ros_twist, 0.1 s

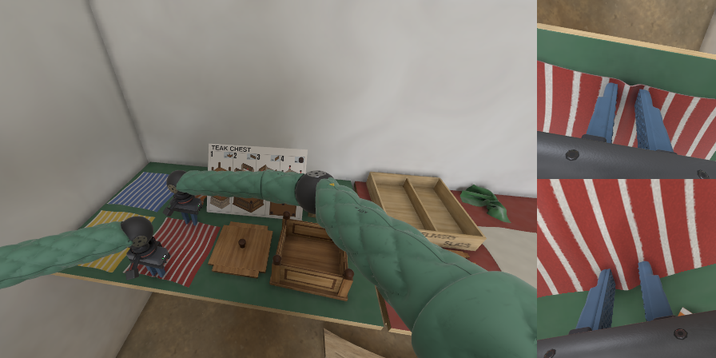R 834 231 14, 0 0 -100, 33 94 0, 25. L 614 309 14, 1 0 -100, 33 94 0, 20. Camera 151 -5 723, 79 -10 -60, -13 -99 1

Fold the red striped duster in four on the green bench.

right_twist: {linear: {x: 0.000, y: 0.000, z: 0.000}, angular: {x: 0.00, y: 0.00, z: 0.00}}
right_gripper: {position: 0.019}
left_twist: {linear: {x: 0.000, y: 0.000, z: 0.000}, angular: {x: 0.00, y: 0.00, z: 0.00}}
left_gripper: {position: 0.016}
